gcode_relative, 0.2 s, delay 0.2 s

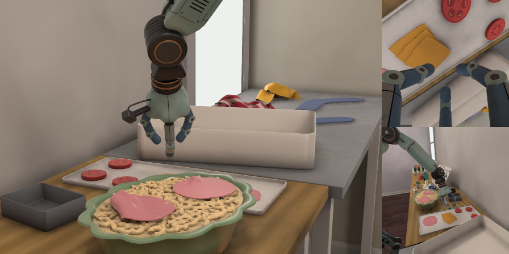R 584 -140 99, 21 -43 -88, 47 -75 47, 39, tips 0 -27 147, 23 13 146, -24 14 146. Base. Camera 67 826 385, 42 -88 -23, -90 -43 0

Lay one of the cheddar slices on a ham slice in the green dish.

G91 G1 X-0.3 Y-0.4 Z-0.4 A0.2 B0.1 C-0.9 S38.7
